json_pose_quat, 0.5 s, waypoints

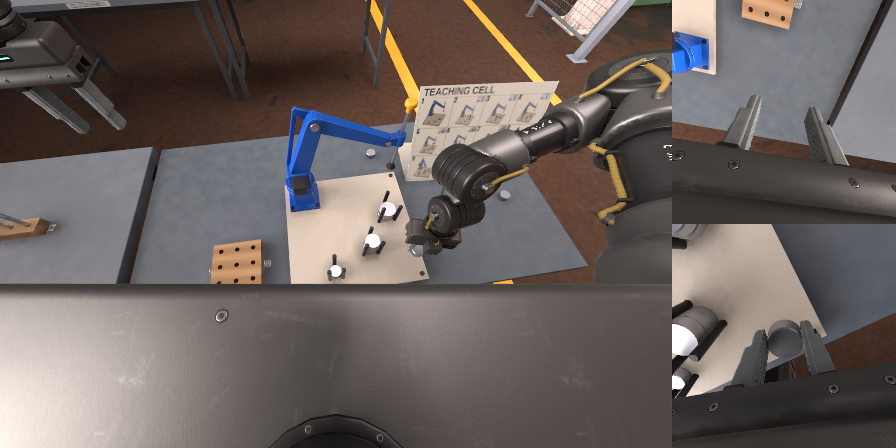R 318 -223 83, 0 -1 -100, -14 -99 1, 35. L 420 389 401, 0 0 -100, -15 99 0, 48. Base. Head 0 64. Camera 112 0 658, 43 0 -90, 0 -100 0
{"right": {"position": [0.318, -0.223, 0.083], "rotation": [0.003, 0.997, -0.071, 0.002], "gripper": 0.035}, "left": {"position": [0.420, 0.389, 0.401], "rotation": [0.000, 0.075, -0.997, 0.000], "gripper": 0.048}, "base": [0.000, 0.000, 0.000], "head": [0.000, 1.121]}

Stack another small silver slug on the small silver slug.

{"right": {"position": [0.279, -0.032, 0.113], "rotation": [0.003, 0.998, 0.055, 0.002], "gripper": 0.000}, "left": {"rotation": [0.000, 0.075, -0.997, 0.001]}, "head": [0.001, 1.119]}
